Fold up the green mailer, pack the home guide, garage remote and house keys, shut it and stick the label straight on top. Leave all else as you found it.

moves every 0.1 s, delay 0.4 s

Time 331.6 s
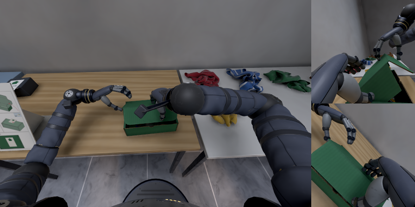C549 R503589323495599512464487592068t515505624i521590625m504588625r487589622l473591608e589571311 L464596339578559482439567458071t515496625i521410626m504410626r487411622l473410609e396611266 E500549

Ri501498501 L501493519509504516500
L501493519510504517500
Ri500497501 L501494519510504517500l500501501
R500501500 L503495518510504516500
L507498518509504516500l500501500
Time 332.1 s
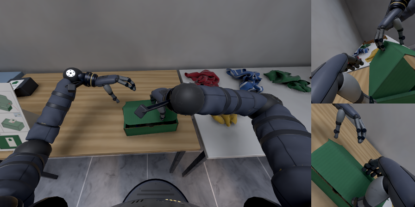C549 R503589323495599512464487592068t515505624i521589625m504588625r487589622l473591608e589571311 L464593349556582489418552474091t515506624i521400626m504400625r487400622l472400604e396600282 E500549

Ri500498500 L520505516506503517500
L532513514503502518500l500499500
L542521512500501519500l501501501
L544527510499500517500e532490522
L532539503499500511500l501500500
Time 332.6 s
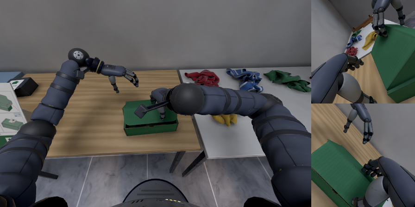C549 R503589323495599512464487592068t515505624i521588626m504588625r487589622l473591608e589571311 L465592360528596500405527487091t515506624i521400626m504400625r487400622l472401605e400589295 E500549

Ri500499499 L515545496500500505500l500499499
L504532495
L500511498
hold
hold
